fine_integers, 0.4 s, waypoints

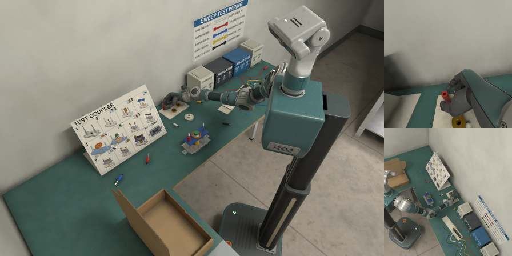R 678 -367 33, 55 60 -57, 74 -68 0, 17, tips 15 24 124, 15 70 125, 6 43 74, -10 40 66, -22 39 59. Base. Camera 167 746 1113, 20 -66 -72, -96 -29 0
67789,-36670,3289,-22860,-10059,-11922,1740,1492,2413,12426,1519,6981,12547,650,4325,7406,-984,4048,6592,-2154,3949,5926,0,0,0

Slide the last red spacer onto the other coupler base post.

67787,-36673,3296,-22863,-10060,-11919,808,1503,3059,12428,1527,6240,12556,645,4338,7427,-988,4065,6584,-2125,3937,5852,0,1,3
